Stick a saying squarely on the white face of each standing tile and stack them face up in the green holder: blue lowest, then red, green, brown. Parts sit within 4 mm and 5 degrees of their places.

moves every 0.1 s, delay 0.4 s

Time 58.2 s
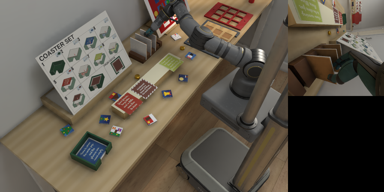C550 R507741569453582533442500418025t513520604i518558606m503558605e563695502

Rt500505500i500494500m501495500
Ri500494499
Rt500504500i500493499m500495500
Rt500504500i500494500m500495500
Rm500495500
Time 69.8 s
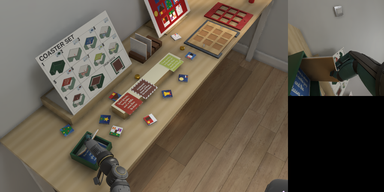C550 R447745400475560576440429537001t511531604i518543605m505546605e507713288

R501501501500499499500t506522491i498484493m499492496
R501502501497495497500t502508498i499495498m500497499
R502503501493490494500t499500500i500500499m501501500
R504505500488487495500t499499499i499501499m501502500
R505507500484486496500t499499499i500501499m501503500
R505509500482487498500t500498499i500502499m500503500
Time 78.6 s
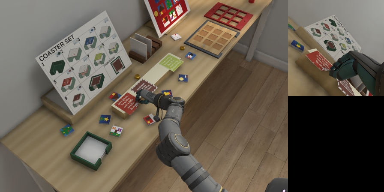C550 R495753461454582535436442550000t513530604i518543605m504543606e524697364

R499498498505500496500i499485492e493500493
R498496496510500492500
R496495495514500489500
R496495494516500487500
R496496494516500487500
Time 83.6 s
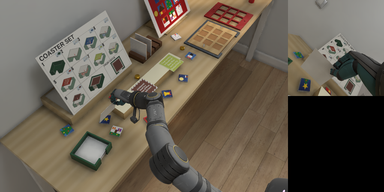C550 R468728435458586528427450547000t513534603i517542604m503541605e518674339

R475510470500496500500
R483514480
R492511491
hold
hold
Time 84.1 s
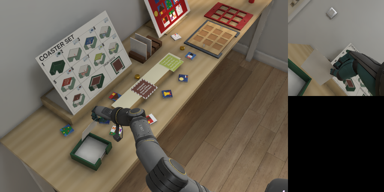C550 R451730415456586524424450541000t513534603i517542604m503541605e516672327

hold
hold
R500511499500497500500
R500523498500496500500t503524488m501488493e491514504
R501529497499496499500e489516504
R504527496499497497500
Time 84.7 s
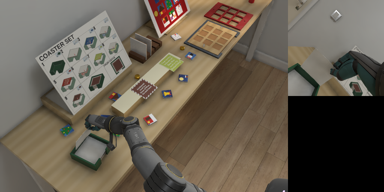C550 R447734409455586523423450540000t513534603i517542604m503540605e515673325

R509522495497498493500
R513519495495500489500
R512518496493500485500m501489492
R509519497492500483500t502525487
R505519499493500484500m501490493
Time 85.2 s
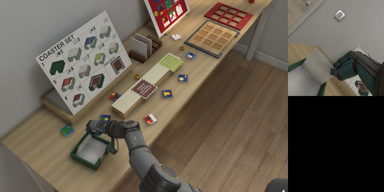C550 R447743408456587520421451536000t513534603i517542604m504540605e512678327

R502518500494500486500
R501511500496500491500
hold
hold
hold
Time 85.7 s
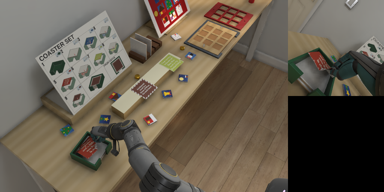C550 R452753406476597511412474540000t513534603i517542604m503539604e512679328

R501499501500497500500
R501499502500493500500
R502500502500491500500
R502500502500491500500
R501500502500494500500
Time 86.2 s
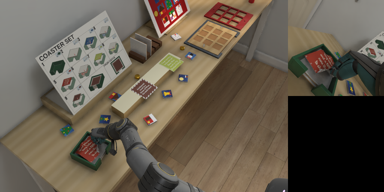C550 R453756406484598507410482540000t513534603i517542604m503539604e511680329

hold
hold
R501499500
hold
hold
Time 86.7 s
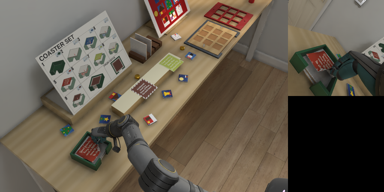C550 R453756406484598506406483530000t513534603i517542604m503539604e511681332

R500500500500497500500
R499501500500495500500t501525487m501491494
R499504501499495499500
R499506501499497498500
R500506501499498498500
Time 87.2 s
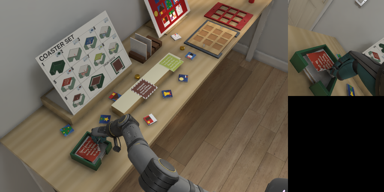C550 R453756406483598505406483529000t513534603i517542604m503539604e511681333

R500506500500499498500
R500504500
R500502500
Re498504498
hold
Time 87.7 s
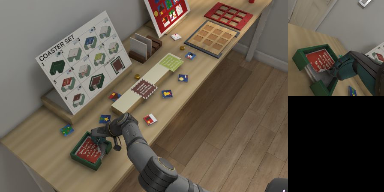C550 R453758406485599504404485524000t513534603i517542604m504540604e511683335

hold
hold
Rt500519491i500489495m500493496
Rt500507498i500496499m500497499
Rt500499500i499500500m500501500
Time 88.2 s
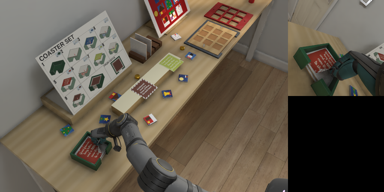C550 R453759406486599504404486523000t513534603i517542604m504540604e510685334

Rt499499500i496502500
Rt499498499i498502499m500502499
Rt500498500i500503500m500503500
Rt500494500i500506500m500508500
Rt499493501i500507501m500509501
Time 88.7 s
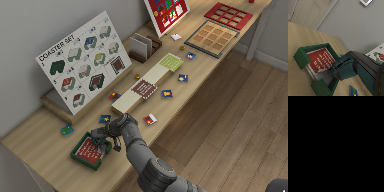C550 R453759406486599504404486523000t514533604i519542605m504540605e510685334

Rt499492501i500506501m499508501
Rt499493501
Rt499495501
R500504501m500501500
R500507501
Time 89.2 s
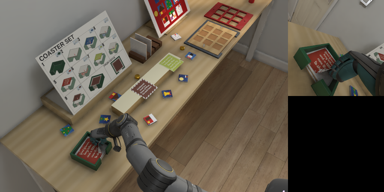C550 R453759406486599504404486523007t514528603i517548604m504547604e510685334

R503507500
R505504498t499502500
R507496497t500505500
R507492497t500505500
R506488498
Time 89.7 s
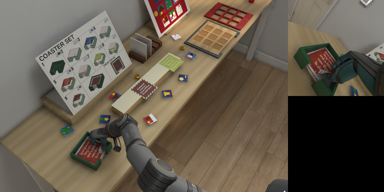C550 R453760406486599504404486523018t513521605i517551605m504552605e510685335

R505487498499501499500
R500487500499507498500
R496488502498513496500
R493489504498517495500
R493490504498516496500
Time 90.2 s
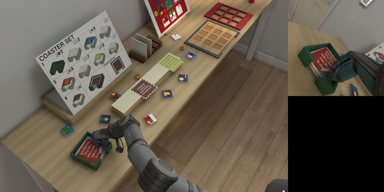C550 R455759405486599504404486523013t513526605i517551605m504552605e511683333

R495494502499511497500
hold
R500499501
hold
R501499501
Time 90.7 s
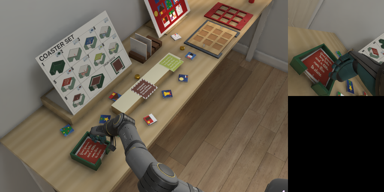C550 R454753406492600503409492541013t513526605i517551605m504552605e511681329

hold
hold
R500511500
R500522500499500499500
R501526500
R501521500
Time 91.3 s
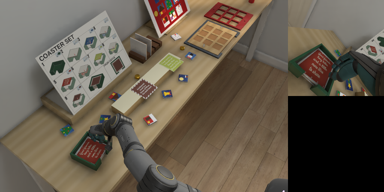C550 R453753406494600503411493545013t513526605i517551605m504552605e510681328

R501512501
hold
hold
R500490500t500497500i501503500m500503500
R502477500t500493500i501506500m500506500
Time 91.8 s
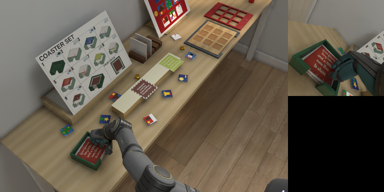C550 R453761406495600502411494545013t513526605i517551605m504552605e509685329

R508466496502497500500e507482489
R517466492503493500500t500496500i500504500e511476486
R528477485505489501500e515472485
R537490481507486501500e518470487
R542498479508483501500e520472489
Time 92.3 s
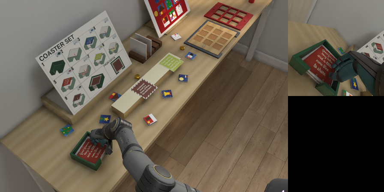C550 R453758406495600502411494545017t513524605i518554605m504554605e509683329

R543500478508482501500e521475491
R544500478508482501500e521477493
R543500479508483501500e521479494
R539501481507485501500e519482497
R532501484505487500500e516487498
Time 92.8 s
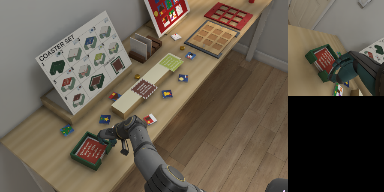C550 R466749399492599511405490528025t513520605i518558605m504558605e516671322

R520501490503492500500e509492499
R509500495
hold
hold
hold
